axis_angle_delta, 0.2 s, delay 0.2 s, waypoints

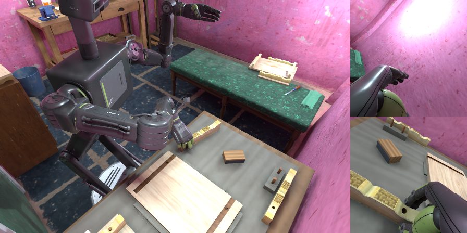R 406 21 39, 9 11 -99, 82 -58 1, 19, tips 15 27 124, 25 61 126, 6 62 124, -10 41 62, -21 39 57. L 370 460 474, 77 -63 -9, -63 -77 3, 96, tips 15 12 123, 21 -106 124, 4 -106 125, -13 -107 122, -28 -104 102. Base. Camera 545 -572 797, -23 69 -69, 95 32 1

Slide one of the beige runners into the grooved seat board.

right position: 0.5 0.1 3.7; rotation: -0.26 -0.34 0.90 8.0; gripper: 0.5; thumb: 0.3 3.0 -1.1; index: -0.3 -1.5 -0.5; middle: 0.0 -1.1 -0.5; ring: 0.0 0.1 -0.4; little: 0.0 0.0 -0.3
left position: -0.2 -3.1 -1.2; rotation: 0.80 -0.19 -0.56 12.1; gripper: 6.9; thumb: 0.0 -1.8 0.1; index: 0.0 1.8 0.1; middle: 0.0 1.8 0.0; ring: 0.0 1.9 0.0; little: 0.1 1.1 0.5
base: 0.0 0.0 0.0
